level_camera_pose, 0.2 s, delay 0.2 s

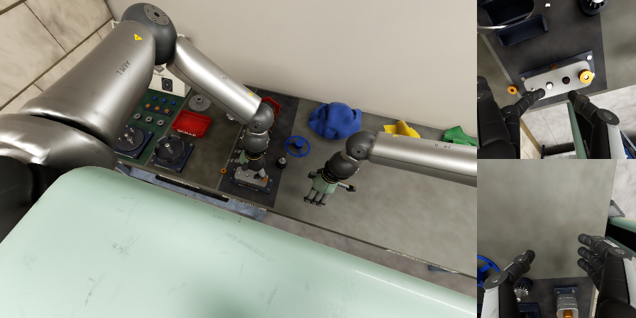R 298 708 234, 0 100 0, -32 0 -95, 70, tips 0 -45 145, 23 43 147, 0 43 147, -23 43 147. L 49 679 300, 1 100 0, 75 0 -66, 36, tips 0 28 145, 23 -103 129, 0 -26 147, -23 -99 132. Base. Head 19 62. Camera 1639, 0 88 47, 100 0 0
R574677309500600500468500405070t500500500i500500500m500500500r500500500 L512670325501600500575500434036t500500500i500500500m500500500r500500500 B500500500 E500500

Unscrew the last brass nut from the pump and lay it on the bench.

R575677309500600500468500405070 L525670321500600500527500404036i500501501r500496496
